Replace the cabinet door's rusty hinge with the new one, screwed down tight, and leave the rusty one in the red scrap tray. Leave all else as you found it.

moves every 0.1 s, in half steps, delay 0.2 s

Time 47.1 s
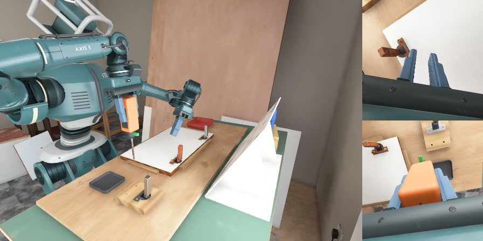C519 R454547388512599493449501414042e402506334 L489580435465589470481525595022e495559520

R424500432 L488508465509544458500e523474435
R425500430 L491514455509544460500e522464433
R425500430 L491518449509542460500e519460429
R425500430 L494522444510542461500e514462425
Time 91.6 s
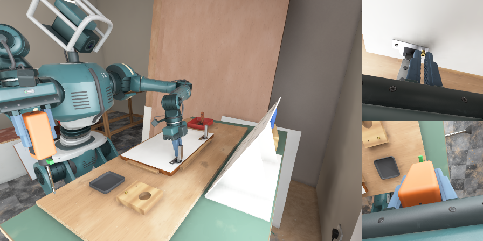C519 R416547352511599493449500414042e348521325 L497598425513599492551500586008e503542503

L500498500
L499490502
L499486502
L499482502
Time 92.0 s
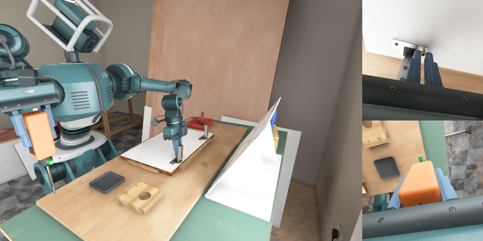C519 R416547352511599494449500414042e348521325 L497598425513599492551500586008e503542503

hold
L500490500
hold
hold
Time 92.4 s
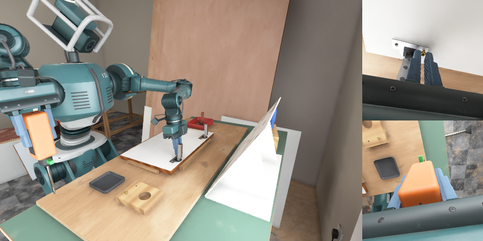C519 R416547352511599494449500414042e348521325 L497596425513599492551500586008e503541503

L500496500
L500500500
L500502500
L500502500
L499502502
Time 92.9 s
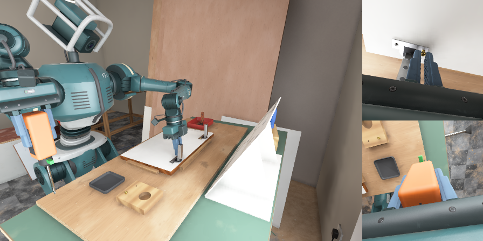C519 R416547352511599493449500414042e348521325 L497597425513599492551500586008e503542503

L499500502
L499500502
hold
hold
L499500502500500500514
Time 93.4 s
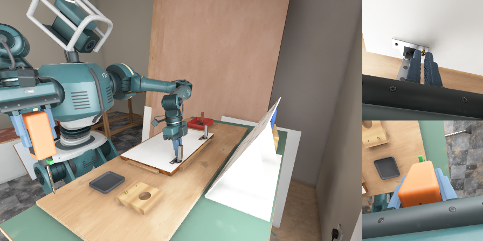C519 R416547352511599494449500414042e348521325 L497598425513599492551500586008e503542503

hold
hold
hold
L490490488
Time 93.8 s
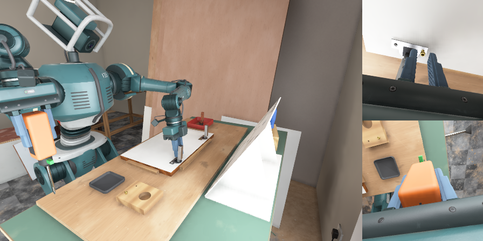C519 R416547352511599493449500414042e348521325 L497598425513599492551500586022e503542503

L472468466
L455462442
L441480425
L434496417e487498398
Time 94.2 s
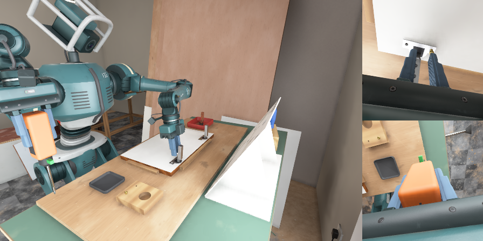C519 R416547352511599493449500414042e348521325 L493593420513599492551500586022e503541499

L432502416e479498396
L432500416e471502399
L430500415499502502500e465502403
L431502413
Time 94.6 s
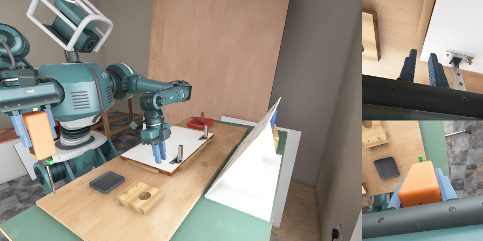C519 R416547352511599493449500414042e348521325 L478592400514599492551500586022e499541473

L433502414499500502500
L432500416
L432500416500500500500
L447500434
